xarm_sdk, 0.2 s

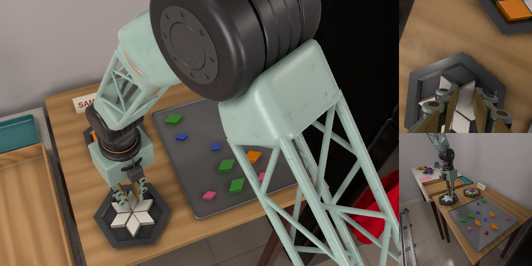R 703 259 52, 0 0 -100, 26 -97 0, 28. Camera 184 319 1026, 53 -25 -81, -38 -92 4
arm.set_servo_cartesian([703.4, 259.5, 52.2, -179.9, 0.0, 14.9])
arm.set_gripper_position(134)

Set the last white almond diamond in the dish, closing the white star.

arm.set_servo_cartesian([703.3, 259.6, 51.7, -179.9, 0.0, 14.9])
arm.set_gripper_position(192)
